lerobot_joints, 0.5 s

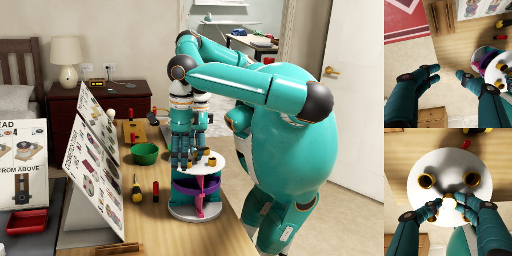R joints 132 14 -92 84 -60 73 -1, 347 165 1009, -1 1 -100, 0 -100 -1, 20, tips 0 -18 145, 12 19 146, -12 18 146. L joints 111 91 -82 96 -70 98 -74, 452 387 1100, 0 -1 -100, -23 -97 1, 29, tips 0 24 146, 12 -23 147, -12 -23 147. Torso joints 462. Base. Camera 627 1212 1524, -22 -90 -37, -97 23 3
{"right_j1.pos": 131.9, "right_j2.pos": 14.3, "right_j3.pos": -92.0, "right_j4.pos": 83.6, "right_j5.pos": -60.3, "right_j6.pos": 72.7, "right_j7.pos": -0.6, "right_grip.pos": 16, "right_thumb_x.pos": 0.0, "right_thumb_y.pos": -18.3, "right_thumb_z.pos": 144.7, "right_index_x.pos": 11.5, "right_index_y.pos": 19.0, "right_index_z.pos": 145.7, "right_middle_x.pos": -11.5, "right_middle_y.pos": 18.4, "right_middle_z.pos": 145.9, "left_j1.pos": 111.2, "left_j2.pos": 91.4, "left_j3.pos": -81.7, "left_j4.pos": 95.9, "left_j5.pos": -70.5, "left_j6.pos": 97.5, "left_j7.pos": -73.9, "left_grip.pos": 23, "left_thumb_x.pos": 0.0, "left_thumb_y.pos": 23.6, "left_thumb_z.pos": 145.6, "left_index_x.pos": 11.5, "left_index_y.pos": -22.8, "left_index_z.pos": 146.6, "left_middle_x.pos": -11.5, "left_middle_y.pos": -22.9, "left_middle_z.pos": 146.6, "t1.pos": 462.1, "forward.pos": 0.0, "left.pos": 0.0, "turn_left.pos": 0.0}

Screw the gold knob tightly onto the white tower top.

{"right_j1.pos": 138.9, "right_j2.pos": 13.3, "right_j3.pos": -101.0, "right_j4.pos": 82.9, "right_j5.pos": -49.8, "right_j6.pos": 66.1, "right_j7.pos": 59.9, "right_grip.pos": 4, "right_thumb_x.pos": 0.0, "right_thumb_y.pos": 8.5, "right_thumb_z.pos": 131.4, "right_index_x.pos": 11.5, "right_index_y.pos": -2.7, "right_index_z.pos": 137.1, "right_middle_x.pos": -11.5, "right_middle_y.pos": -2.8, "right_middle_z.pos": 137.3, "left_j1.pos": 111.1, "left_j2.pos": 91.4, "left_j3.pos": -81.8, "left_j4.pos": 95.9, "left_j5.pos": -70.5, "left_j6.pos": 97.4, "left_j7.pos": -74.0, "left_grip.pos": 23, "left_thumb_x.pos": 0.0, "left_thumb_y.pos": 23.9, "left_thumb_z.pos": 145.7, "left_index_x.pos": 11.5, "left_index_y.pos": -22.6, "left_index_z.pos": 147.0, "left_middle_x.pos": -11.5, "left_middle_y.pos": -23.3, "left_middle_z.pos": 147.1, "t1.pos": 462.3, "forward.pos": 0.0, "left.pos": 0.0, "turn_left.pos": 0.0}
